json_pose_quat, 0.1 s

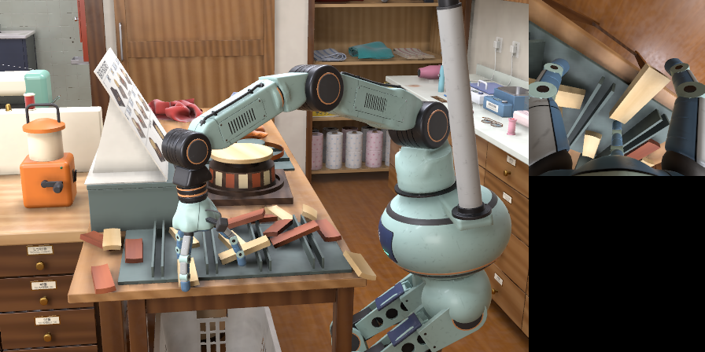R 493 408 26, -10 -1 -99, 99 13 -10, 142, tips 0 -79 146, 69 40 147, -69 40 147. Base. Camera 413 1728 633, -3 -95 -30, -100 3 0
{"arm": {"position": [0.493, 0.408, 0.026], "rotation": [0.034, -0.658, -0.752, 0.037], "gripper": 0.142, "thumb": [0.000, -0.079, 0.146], "index": [0.069, 0.040, 0.147], "middle": [-0.069, 0.040, 0.147]}, "base": [0.000, 0.000, 0.000]}

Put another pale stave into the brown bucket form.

{"arm": {"gripper": 0.135, "thumb": [0.000, -0.073, 0.146], "index": [0.064, 0.037, 0.147], "middle": [-0.064, 0.037, 0.147]}}
